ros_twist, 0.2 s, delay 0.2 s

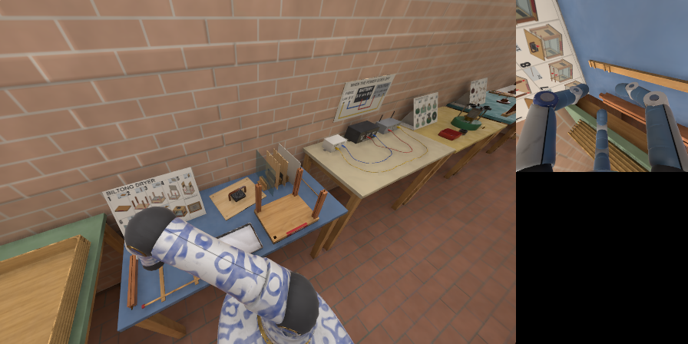R 545 376 814, 61 25 -75, -70 62 -37, 46, tips 0 -31 147, 27 15 147, -27 15 147. Base. Camera 14 113 1617, 66 -35 -67, -47 -88 0

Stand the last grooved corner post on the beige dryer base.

twist: {linear: {x: -0.028, y: 0.123, z: -0.029}, angular: {x: -0.67, y: -0.24, z: 0.32}}
gripper: {position: 0.046}
thumb: {thumb_x: 0.000, thumb_y: 0.000, thumb_z: 0.000}
index: {index_x: 0.000, index_y: 0.000, index_z: 0.000}
middle: {middle_x: 0.000, middle_y: 0.000, middle_z: 0.000}
cmd_vel: {linear: {x: 0.000, y: 0.000}, angular: {z: 0.00}}
